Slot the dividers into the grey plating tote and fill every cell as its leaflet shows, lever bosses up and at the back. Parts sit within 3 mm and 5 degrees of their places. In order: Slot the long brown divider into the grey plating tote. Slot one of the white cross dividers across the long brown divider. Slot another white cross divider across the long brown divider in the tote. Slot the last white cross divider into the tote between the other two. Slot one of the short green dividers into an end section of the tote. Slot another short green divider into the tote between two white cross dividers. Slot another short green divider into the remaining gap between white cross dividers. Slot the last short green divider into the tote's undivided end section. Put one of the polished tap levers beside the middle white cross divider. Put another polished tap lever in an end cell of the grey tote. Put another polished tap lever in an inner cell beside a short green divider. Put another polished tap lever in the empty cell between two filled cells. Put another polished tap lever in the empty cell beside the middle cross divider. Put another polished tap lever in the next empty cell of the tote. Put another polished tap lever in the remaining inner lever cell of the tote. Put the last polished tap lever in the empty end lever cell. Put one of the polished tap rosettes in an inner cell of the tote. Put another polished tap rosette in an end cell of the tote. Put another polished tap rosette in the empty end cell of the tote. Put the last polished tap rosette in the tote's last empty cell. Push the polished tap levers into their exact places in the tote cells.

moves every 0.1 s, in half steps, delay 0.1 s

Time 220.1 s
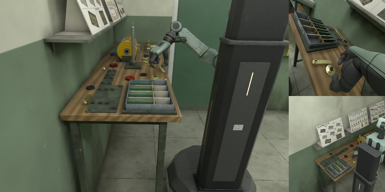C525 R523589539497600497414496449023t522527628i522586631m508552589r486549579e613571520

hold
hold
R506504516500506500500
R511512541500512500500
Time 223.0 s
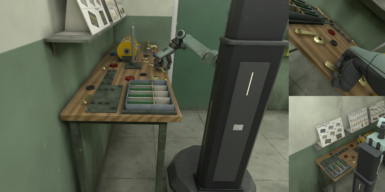C525 R532603572497600500402497480007t522536629i524572631m508552589r486549579e615571520

Rt501504498i501495498m500500497r500500497
Ri501495498m500500497r500500497
Rt500505498i501494498m500500497r500500497
Ri501494497m500500497
Rt500506498i501493497r500501498
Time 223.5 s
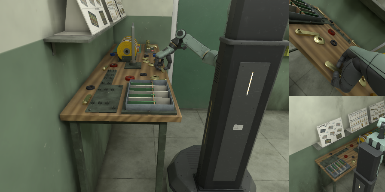C525 R532603572497600500402497480006t522536629i524571631m508552586r486549576e615571520

Rm500501498r500501498
Rt501507497m500501498r500501498
Rt501508496i502492496m500500498r500500498
hold
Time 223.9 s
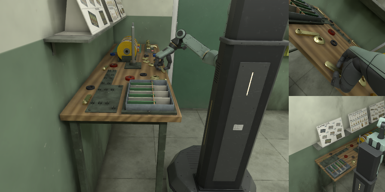C525 R532603572497600500402497480007t522536629i524571631m508553582r486550573e615571520

R500498500t501509496i502490495m500500498r500500498
R498482494501496502500
R494464484504490502500t501510496i501489495m500501498r500501498
R488462458508476501500
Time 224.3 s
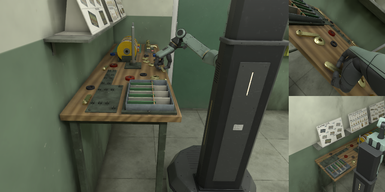C525 R532600571496600500403496478006t523536629i525571631m508553580r486550571e615571520

R481470430514462501500t501512495i502489494m500500498
R474476404517452501500
R469478388517446501500t501513494i502488493m500500498r500501498
R465478378508450504500t501515493i502486492
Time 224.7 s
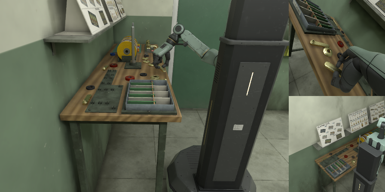C525 R527594555494599511414500450006t522536629i525571632m508553578r486551570e615571519

R464480376498462501500
R462480377490474501500
R462480377482484500500
R464480379475492498500m500501499
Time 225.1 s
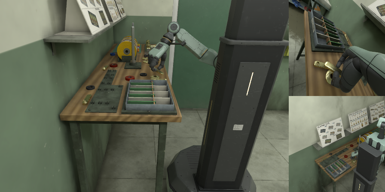C525 R518590528491599508429499429007t522536630i524571632m508553577r486552568e613571519

R462480380473494496500
R462482380473494496500
R461486379473490496500
R460490377480480498500
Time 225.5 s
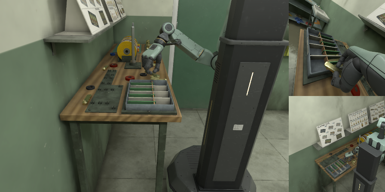C525 R510586500495599490433489426007t522536630i524571632m508554576r486552568e607571519

R460494377486470499500
R461502382493456501500
R463508390501444504500
R469510411508442506500
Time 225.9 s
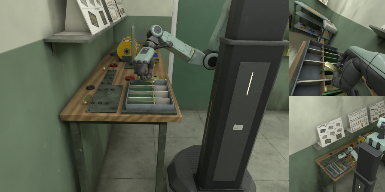C525 R502586474500599483456485412007t522536630i524571632m508554576r486552568e593568516

R479510434511448507500
R485510455508458506500
R491508468507468505500
R493504480505478503500
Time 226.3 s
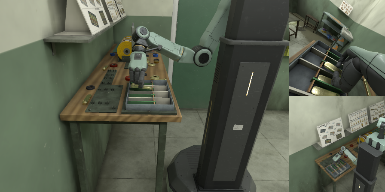C525 R498589462501600490488490401007t522536630i524571632m508554576r486552568e576562510

R497502487503486503500
R498500494
hold
hold
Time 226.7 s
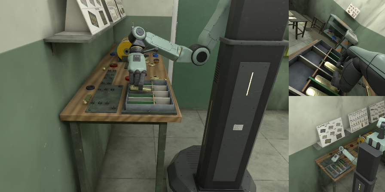C525 R496590458500600493500493400007t522536630i524571632m508554576r486552568e572560508

hold
R500508500
R500516500
R501518502500498500500
R500516503
